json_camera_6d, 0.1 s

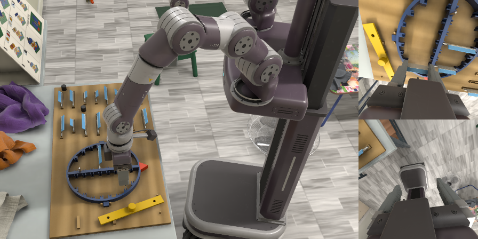R -14 -242 1626, -5 70 71, 14 -70 70, 94. L -163 154 1265, -4 70 71, -18 -71 69, 53. Base. Camera 1072, 5 -70 -71
{"right": {"position": [-0.014, -0.242, 1.626], "rotation": [-0.989, -0.136, 0.064, 0.142, -0.699, 0.701], "gripper": 0.094}, "left": {"position": [-0.163, 0.154, 1.265], "rotation": [-0.984, 0.099, -0.149, -0.175, -0.705, 0.687], "gripper": 0.053}, "base": [0.000, 0.000, 0.000]}

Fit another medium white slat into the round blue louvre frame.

{"right": {"position": [-0.014, -0.242, 1.626], "rotation": [-0.989, -0.137, 0.064, 0.142, -0.698, 0.701], "gripper": 0.094}, "left": {"position": [-0.164, 0.155, 1.267], "rotation": [-0.984, 0.099, -0.149, -0.175, -0.705, 0.687], "gripper": 0.046}, "base": [0.000, 0.000, 0.000]}
